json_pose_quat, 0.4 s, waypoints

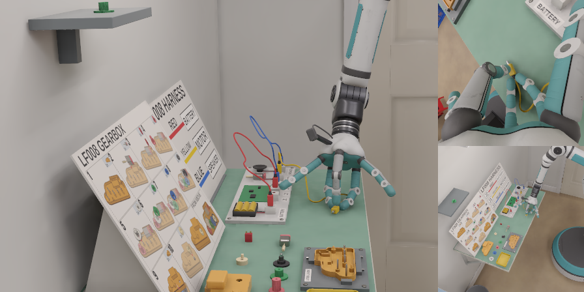R 581 30 22, 29 56 -78, -35 -70 -63, 16, tips 0 -15 147, 112 -36 130, 10 14 147, -10 13 147, -112 -36 129. Camera 1033 1455 521, -14 -96 -24, -99 15 -4
{"arm": {"position": [0.581, 0.030, 0.022], "rotation": [0.322, -0.917, 0.220, -0.079], "gripper": 0.016, "thumb": [0.000, -0.015, 0.147], "index": [0.112, -0.036, 0.130], "middle": [0.010, 0.014, 0.147], "ring": [-0.010, 0.013, 0.147], "little": [-0.112, -0.036, 0.129]}}

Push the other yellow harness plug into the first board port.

{"arm": {"position": [0.582, 0.030, 0.019], "rotation": [0.325, -0.917, 0.220, -0.077], "gripper": 0.004, "thumb": [0.000, -0.007, 0.144], "index": [0.112, -0.036, 0.131], "middle": [0.006, 0.008, 0.145], "ring": [-0.006, 0.008, 0.145], "little": [-0.111, -0.036, 0.130]}}
